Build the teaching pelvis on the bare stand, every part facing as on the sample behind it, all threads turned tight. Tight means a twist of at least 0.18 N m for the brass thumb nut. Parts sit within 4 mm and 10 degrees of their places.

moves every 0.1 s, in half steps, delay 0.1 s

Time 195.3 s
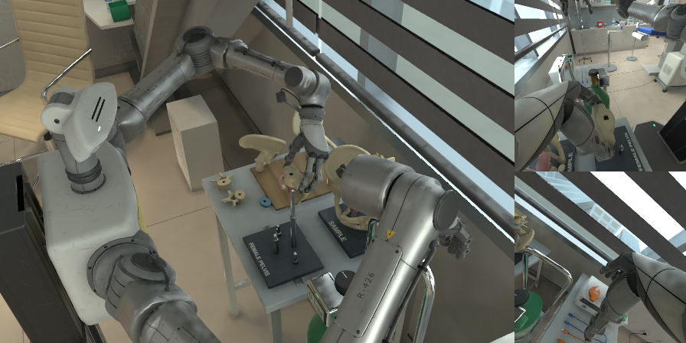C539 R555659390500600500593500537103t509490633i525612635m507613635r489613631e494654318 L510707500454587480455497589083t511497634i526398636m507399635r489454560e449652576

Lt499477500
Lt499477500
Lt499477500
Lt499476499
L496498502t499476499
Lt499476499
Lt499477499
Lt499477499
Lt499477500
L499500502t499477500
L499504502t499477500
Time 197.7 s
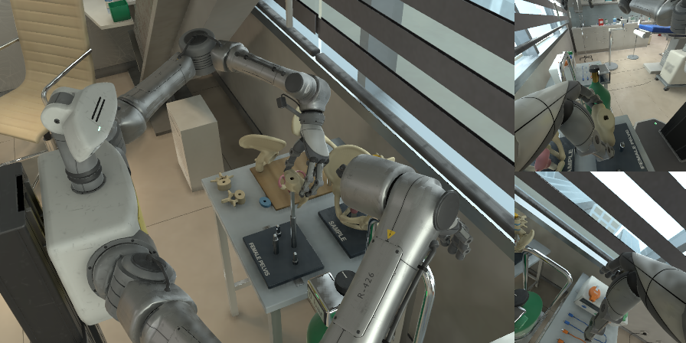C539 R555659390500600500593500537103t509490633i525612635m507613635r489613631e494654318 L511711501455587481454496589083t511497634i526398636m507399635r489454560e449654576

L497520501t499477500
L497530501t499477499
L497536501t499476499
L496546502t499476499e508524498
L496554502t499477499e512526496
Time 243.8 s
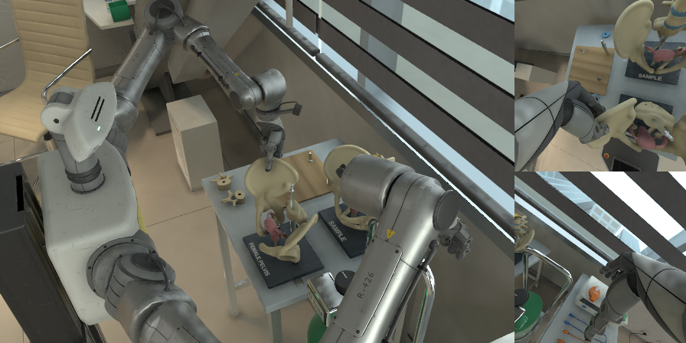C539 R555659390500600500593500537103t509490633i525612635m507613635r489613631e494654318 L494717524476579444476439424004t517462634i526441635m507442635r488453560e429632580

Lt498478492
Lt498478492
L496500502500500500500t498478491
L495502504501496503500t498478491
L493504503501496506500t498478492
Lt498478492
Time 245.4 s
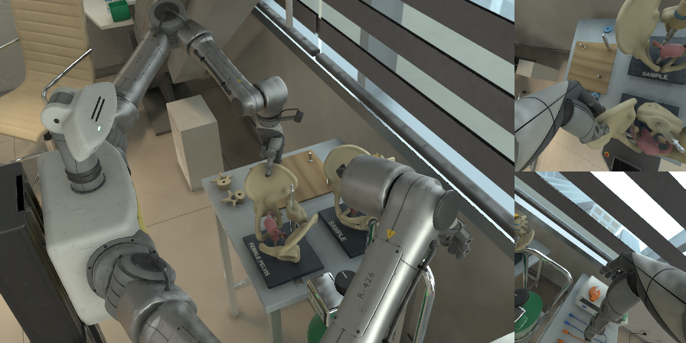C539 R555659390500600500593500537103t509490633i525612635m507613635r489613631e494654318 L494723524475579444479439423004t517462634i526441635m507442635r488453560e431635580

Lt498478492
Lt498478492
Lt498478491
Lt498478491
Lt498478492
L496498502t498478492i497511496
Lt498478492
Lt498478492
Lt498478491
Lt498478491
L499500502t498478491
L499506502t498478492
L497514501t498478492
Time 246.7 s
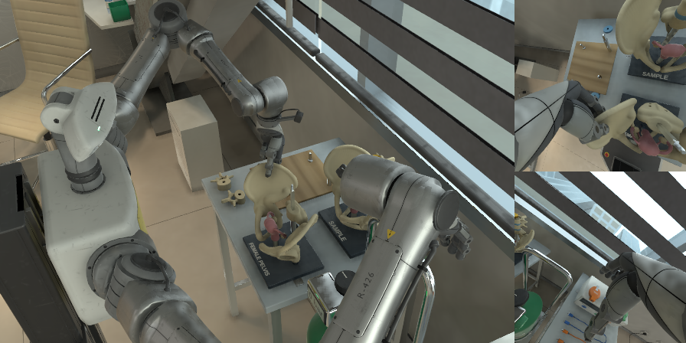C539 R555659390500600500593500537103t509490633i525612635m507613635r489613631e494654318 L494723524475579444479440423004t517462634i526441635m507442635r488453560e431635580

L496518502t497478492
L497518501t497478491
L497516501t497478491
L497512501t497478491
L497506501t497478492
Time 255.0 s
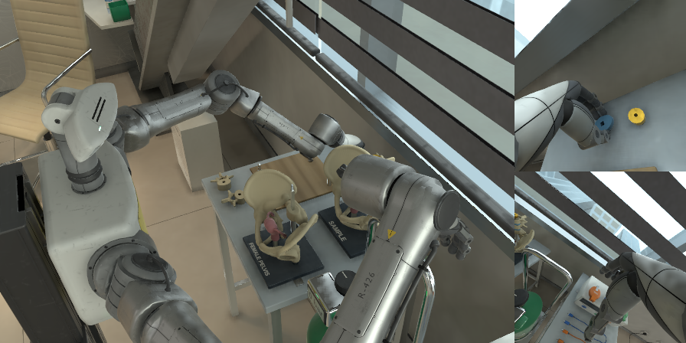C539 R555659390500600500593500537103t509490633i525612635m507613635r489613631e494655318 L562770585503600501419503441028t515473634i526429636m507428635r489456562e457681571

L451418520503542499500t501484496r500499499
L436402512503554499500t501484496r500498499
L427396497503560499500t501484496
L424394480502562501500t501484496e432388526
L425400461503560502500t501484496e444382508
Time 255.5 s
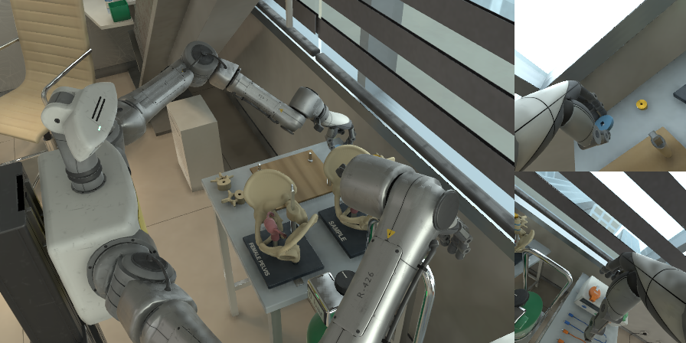C539 R554659390500600500593500537103t509490633i525612635m507613635r489613631e494654318 L549748587505600504402505480028t515473634i526429636m506428635r489453560e439658583

L427402448503558502500t501484496e448388499
L427410434503558502500t501484496e445422504
L430416421502558504500t501484496e442448507
L434424412502562504500t501484496e451472508
L438428405503566507500t500484496
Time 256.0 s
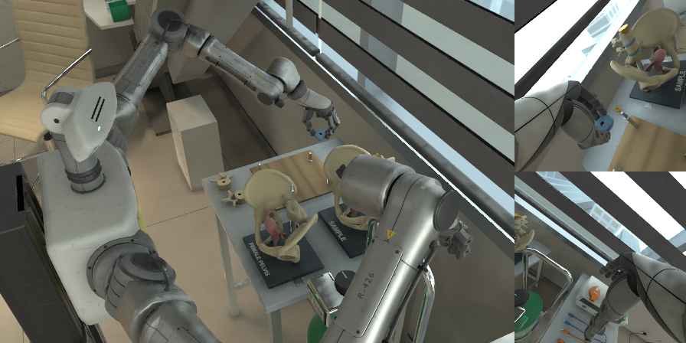C539 R554659390500600500593500537103t509490633i525612635m507613635r489613631e494654318 L531725572506600505405505530028t515473634i526429636m506428635r489453560e423639585

L443438401503568507500t500484496
L450446403503570507500t500484496
L457454410501570506500t500484496
L461462415501570506500t500484496e528508495
L467470420500570507500t500484496e542504488
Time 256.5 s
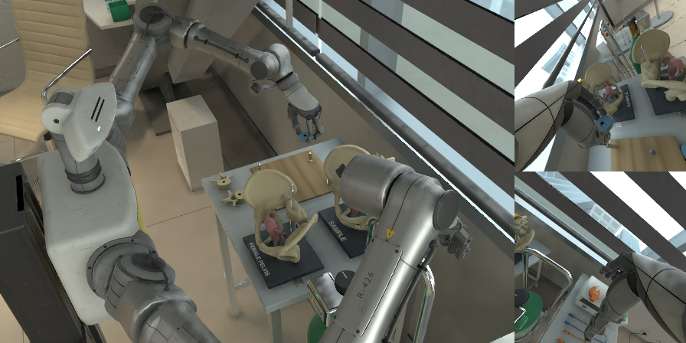C539 R555659390500600500593500537103t509490633i525612635m507613635r489613631e494655318 L519711549506600505438500578028t515473634i526429636m506428635r489453560e420639586

L471472425500572507500t500484496
L474476427500572507500t500484496
L477480431500570507500t500484496
L478486432500570507500t500484496e571510470
L482488434498570506500t500484496e574508466
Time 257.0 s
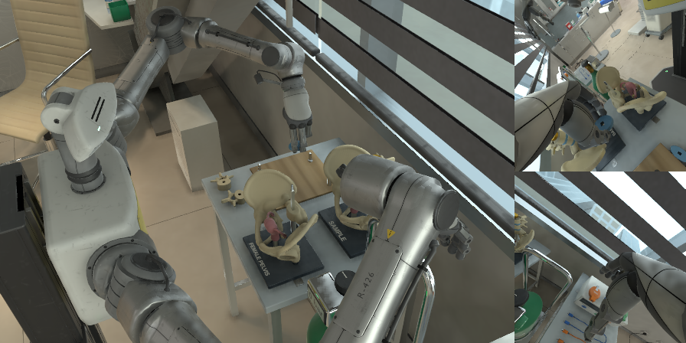C539 R555659390500600500593500537103t509490633i525612635m507613635r489613631e494655318 L512705530504600504495496600028t515473634i526429636m506428635r489453560e433641582

L483490436498570506500t500484496e576512462
L484492438498570506500t500484496e577514458
L484494441498570506500t499484496e577516453
L488496443497570505500t499484496e578518449
L490500443497570505500t499484496e577516443
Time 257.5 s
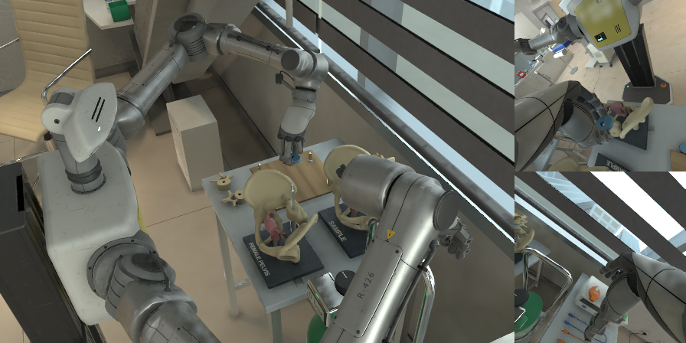C539 R555659390500600500593500537103t509490633i525612635m507613635r489613631e494654318 L508703515502600501554498584028t515473634i526429636m506428635r489453560e450644572

L491504446497568505500t499484496e575516439
L494506448498564503500t499484496e566518441
L495510453498560503500t499484496e556508442
L497514469499542502500t499484496e540504455
L496516485499522502500t499484496e524510475
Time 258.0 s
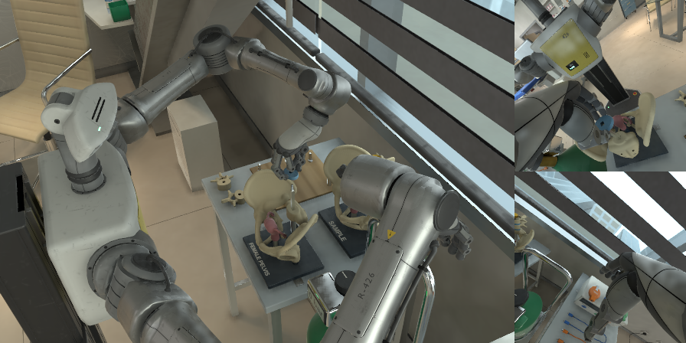C539 R555659390500600500593500537103t509490633i525612635m507613635r489613631e494654318 L507705501498600499591502541028t515473634i526429636m506428635r489453560e465646558

L495514497t499484496e511512491
Lt499484496
Lt499484496
Lt499484496
Lt498484496
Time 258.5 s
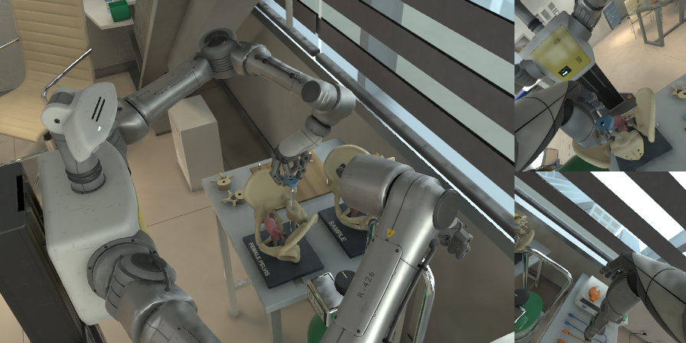C539 R555659390500600500593500537103t509490633i525612635m507613635r489613631e494654318 L507708500497600498593503537028t515473634i526429636m506428635r489453560e466647558

Lt498484496
Lt498484496
Lt498484496
Lt498484496
L500502500498500499500t498484496
L502506501t498484496
L502508501t498484496
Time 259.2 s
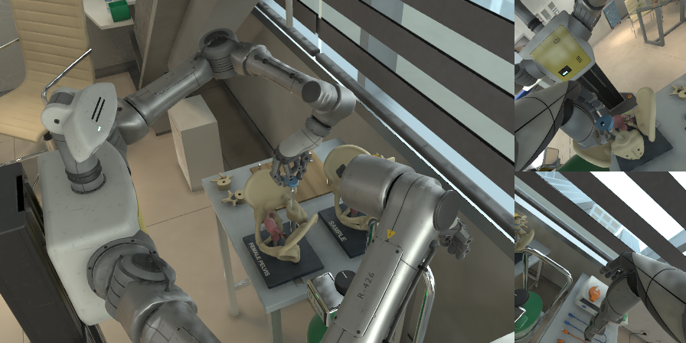C539 R555659390500600500593500537103t509490633i525612635m507613635r489613631e494654318 L508708500498600498593503537028t515473634i526429636m506428635r489453560e466648558

L499510502t498484496
L497512501t498484496
L496510502t498484496
L497506501t498484496
Lt498484496
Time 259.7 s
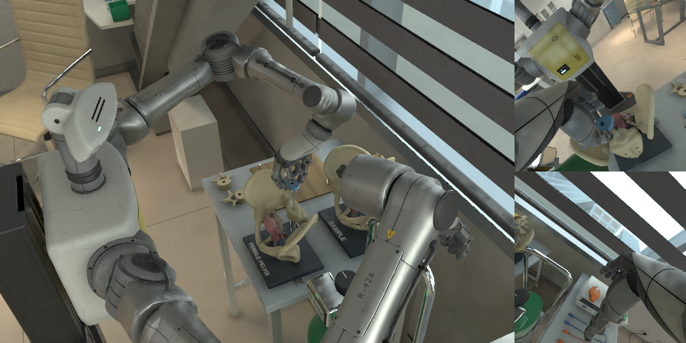C539 R555659390500600500593500537103t509490633i525612635m507613635r489613631e494654318 L508711500498600498593503537028t515473634i526429636m506428635r489453560e466649558

Lt497484496
Lt497484496
L496498502t497484496
Lt497484496
Lt497484496
Lt497484496
L497504501t497484496
L497514501t497484496
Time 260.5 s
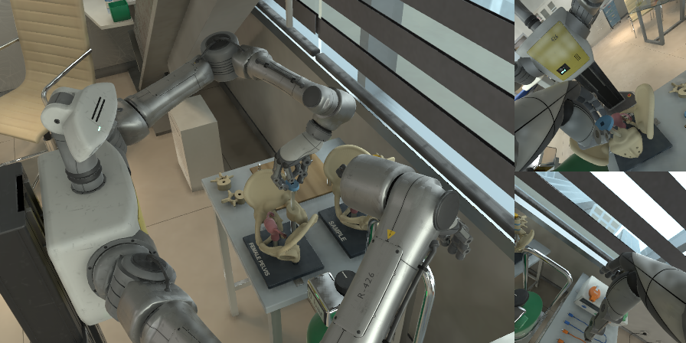C539 R555659390500600500593500537103t509490633i525612635m507613635r489613631e494654318 L508711500498600498593503537028t515473634i526429636m506428635r489453560e466649558

L497526501t497484496
L497532501t497484496e507518497
L496540502t497484496e507518497
L496548502t497485496
L497556501t496484496
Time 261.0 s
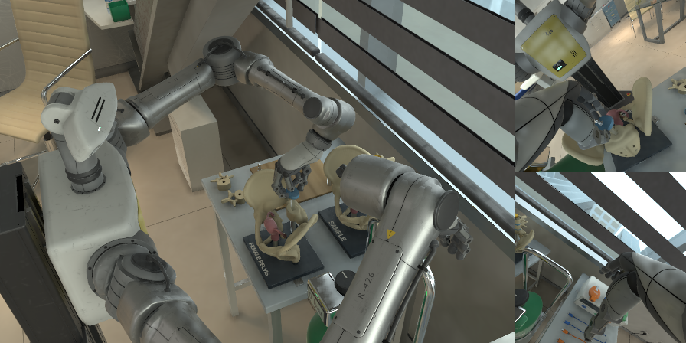C539 R555659390500600500593500537103t509490633i525612635m507613635r489613631e494654318 L508721500498600498593503537028t515473634i526429636m506428635r489453560e467654558

L499556502t496484496m501507497
L499548502t496484496
L496532502t496485496
L496518502t496485496
Lt496484496e503500495
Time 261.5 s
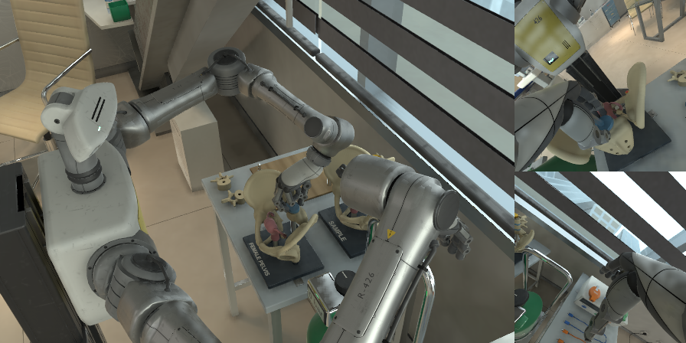C539 R555659390500600500593500537103t509490633i525612635m507613635r489613631e494654318 L508732500498600498593503537028t515473634i526429636m507428635r489453560e469661558

Lt496484496
Lt496484496
Lt496484496i499508498
Lt496484496
Lt496484496
Lt498492498i500504499m500503499
Lt500499500i499500500m500501500
Lt500501500i500499500m500499500
hold
Lt500501500i500499500m500499500
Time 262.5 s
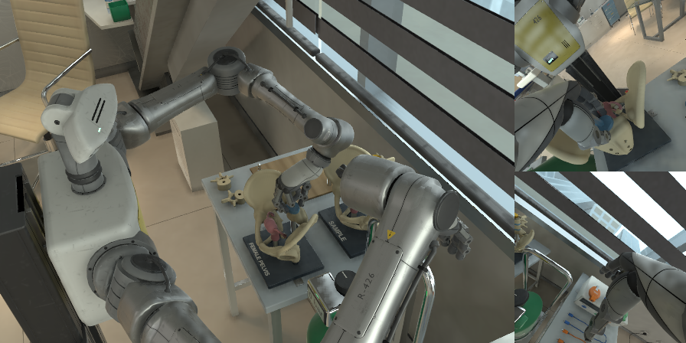C539 R555659390500600500593500537103t509490633i525612635m507613635r489613631e494655318 L508732500498600498593503537031t514475634i526428636m507427635r489453560e469660558

Li500499500m500499500
Lt499505500i500495500m500495500
Lt499506500i500492500m500493500r500502505
Lt499504500
Lt500501500r500501506
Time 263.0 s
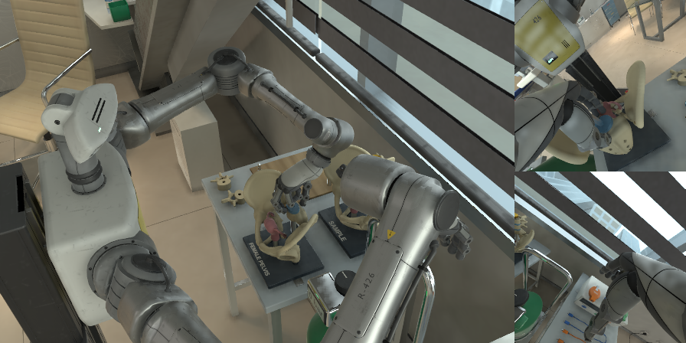C539 R555659390500600500593500537103t509490633i525612635m507613635r489613631e494655318 L508732500498600498593503537044t514480634i526420636m508420635r489455564e469660558

Lt500499500m499499500r500501506
hold
Lr500501503
Lr500501502
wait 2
L504486483
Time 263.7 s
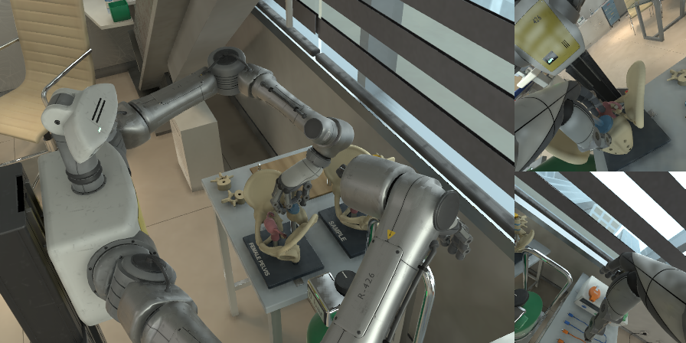C539 R555659390500600500593500537103t509490633i525612635m507613635r489613631e494655318 L508732500498600498593503537044t514479634i526419636m507419635r489457571e469660558

L510472468t500501500i500499500m500499501
L512460465t499505500i500495500m500496501
L504456476t499508500i500492500m500492500
L484448520e487470513
L461444565500502500500e460464545
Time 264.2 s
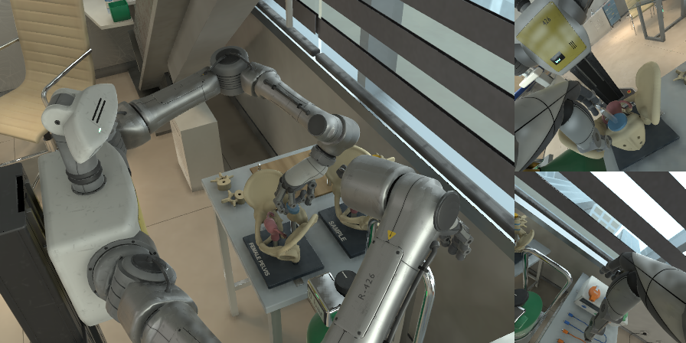C539 R555659389500600500593500537103t509490633i525612635m507613635r489613631e494655318 L510724494498600498593503537056t513485634i526413636m507413636r489457571e470656555

L443448595e438464567
L436458602502500501500e430472568
L432474604502500504500e425484568
L431490606502502504500e422494566
L428510606503502502500e423502561
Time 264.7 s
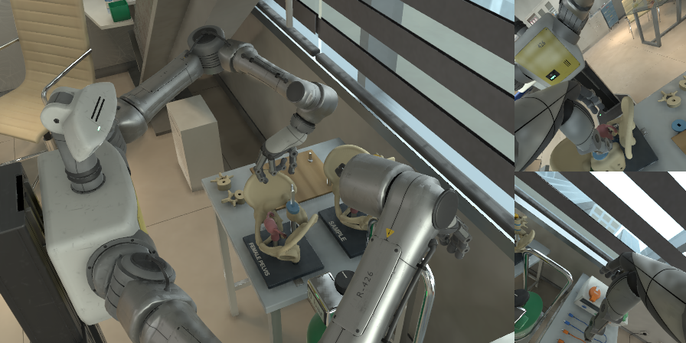C539 R554659390500600500593500537103t509490633i525612635m507613635r489613631e494654318 L496713518497600498593503536060t512487634i526411636m507411635r489457571e451649573

L428524603505502503500e421508556
L427538598505502503500e426514549
L430550593506502502500
L431564588508502503500
L434572583508504503500
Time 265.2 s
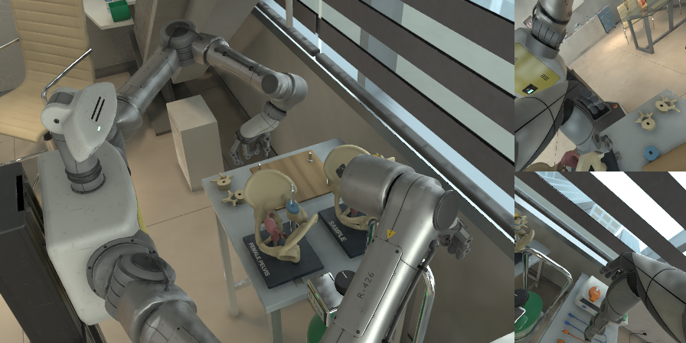C539 R555659390500600500593500537103t509490633i525612635m507613635r489613631e494654318 L478722543497600502594503535060t512487634i526411636m507411635r489457571e430652586

L437580576508504503500
L440584571511504502500e457532521
L442588567513504502500e468530515
L443590563513504502500
L448592556513504502500
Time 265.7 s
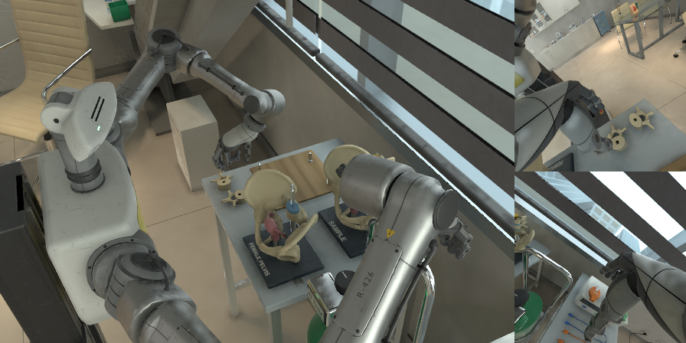C539 R555659390500600500593500537103t509490633i525612635m507613635r489613631e494655318 L465741561495599509595502532060t512487634i526411636m507411635r489457571e420659591

L453588548514504500500
L464568536512504501500
L477544523507502500500
L489520509
hold
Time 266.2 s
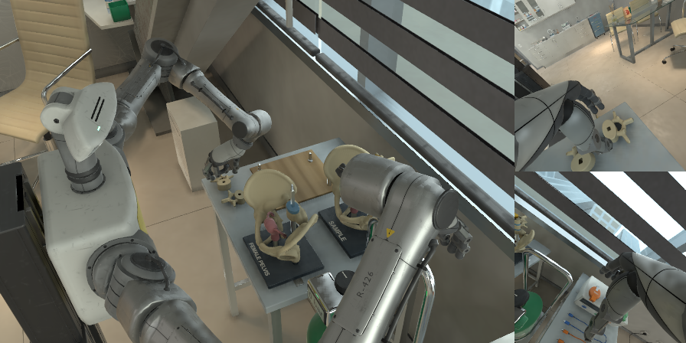C539 R555659390500600500593500537103t509490633i525612635m507613635r489613631e494655318 L454761572494598519596501530060t512487634i526411636m507411635r489457571e415668594

L498500499501500498500
hold
hold
hold
L498514499
L498530499
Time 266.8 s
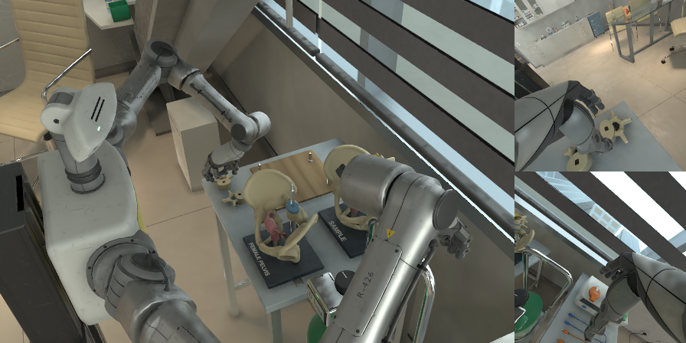C539 R555659390500600500593500537103t509490633i525612635m507613635r489613631e494655318 L454761572494598520596500530060t512487634i526411636m507411635r489457571e415668594

L498540499
L500540500
L497532501
L498520499e511510498
L498510499e509504497
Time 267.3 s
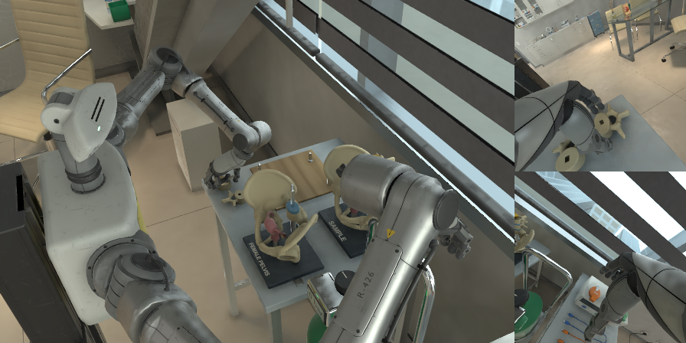C539 R555659390500600500593500537103t509490633i525612635m507613635r489613631e494655318 L454771572494598519596500530060t512487634i526411636m507411635r489457571e417674593

Le504500501
hold
Lt501496500i500501500m500502500
Lt501493500i500505500m500505500
Lt502490500i500508500m500508500
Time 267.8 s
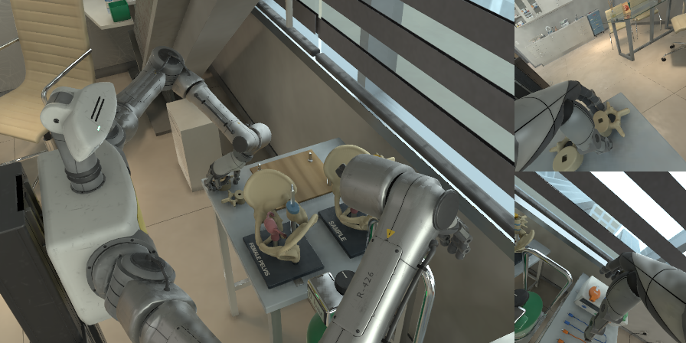C539 R555659390500600500593500537103t509490633i525612635m507613635r489613631e494654318 L455772572494598519596500530057t513485634i526412636m507412635r489457571e418674593

Lt502489500i500510500m500510500
Lt501497500i500506500m500511500
Lt500501500i500502500m500501500
Lt500493499i499503499m500502499r500500499
Lt501485497i499506498m500503498r500500497
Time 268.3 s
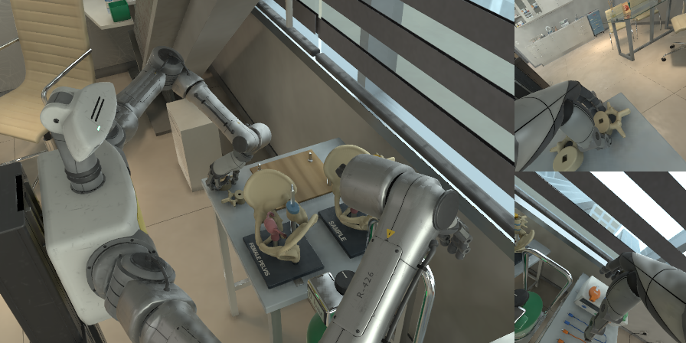C539 R555659390500600500593500537103t509490633i525612635m507613635r489613631e494654318 L455772572494598519596500530043t514479634i526421636m507420636r489457571e418674593

Lt502482496i499508498m500506498
Lt501483496i499509498m500507497r500500497
Lt501483496i499510498m500509497r500500497
Lt501483496r500500497
Lt501483496r500500497
